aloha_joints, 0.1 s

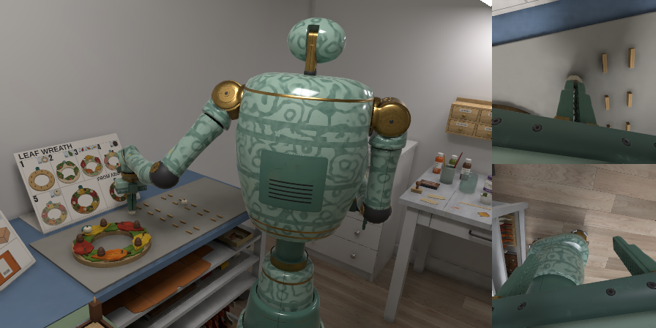R joints 5 4 -12 95 44 -118 52, 362 -196 789, 0 0 -100, 0 -100 0, 110. L joints -29 28 55 87 76 -108 30, 87 637 841, 0 0 -100, 69 -72 0, 4. Torso joints 427. Base. Camera -1131 -106 1530, 92 22 -33, 25 -97 6
[-0.510, 0.484, 0.969, 1.523, 1.333, -1.888, 0.515, 0.04, 0.086, 0.061, -0.206, 1.660, 0.759, -2.059, 0.906, 1.00, 0.427, 0.000, 0.000, 0.000]

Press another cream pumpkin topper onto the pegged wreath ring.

[-0.510, 0.484, 0.968, 1.522, 1.332, -1.887, 0.514, 0.01, 0.086, 0.061, -0.206, 1.660, 0.759, -2.059, 0.906, 1.00, 0.427, 0.000, 0.000, 0.000]
